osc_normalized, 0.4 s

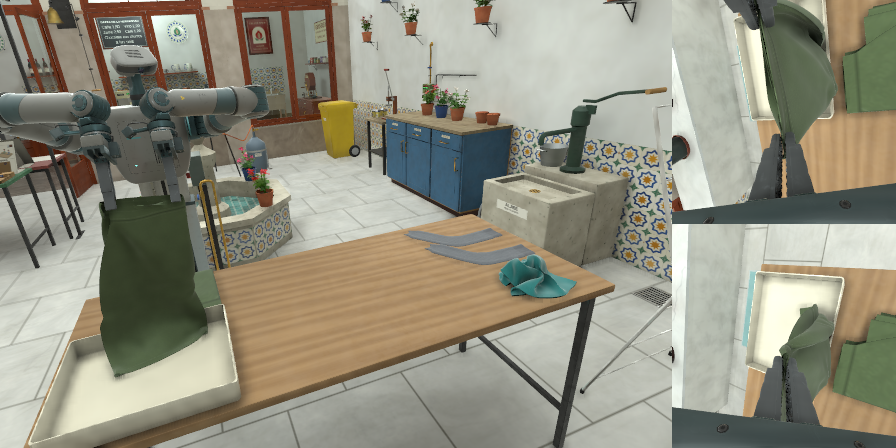R 762 -69 427, 42 0 -91, -91 0 -42, 6. L 763 85 419, 42 -1 -91, -91 1 -42, 6. Base. Camera 1851 146 728, -87 31 -39, 36 93 -7

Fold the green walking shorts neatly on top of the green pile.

[-0.199, -0.015, -0.083, -0.002, 0.091, -0.012, 0.89, -0.190, -0.017, -0.087, 0.002, 0.085, 0.004, 0.90, 0.000, 0.000, 0.000]
